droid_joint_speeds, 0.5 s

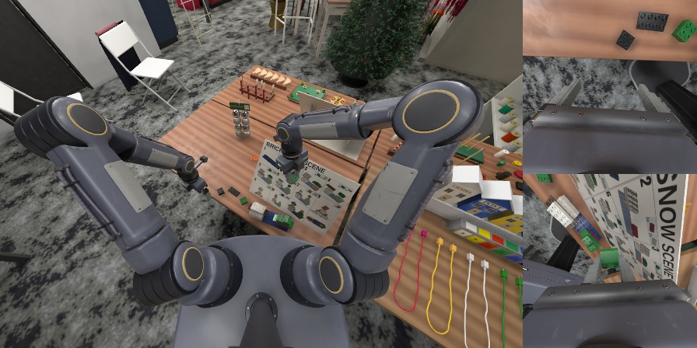R joints -6 37 18 105 -34 69 10, 387 -123 251, -21 -16 -96, 59 -81 0, 30. L joints 15 40 -1 114 -45 27 -11, 401 282 111, 0 0 -100, -59 -81 0, 107. Torso joints 576. Base. Head 0 58. Camera 42 0 835, 53 0 -85, 0 -100 0

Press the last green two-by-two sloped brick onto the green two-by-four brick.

[-0.22, 0.32, -0.07, 0.51, -0.49, -0.57, 0.17, 1.00, 0.00, 0.00, 0.00, 0.00, 0.00, 0.00, 0.00, 0.03, 0.000, 0.000, 0.000, 0.000, 0.00, 0.00]
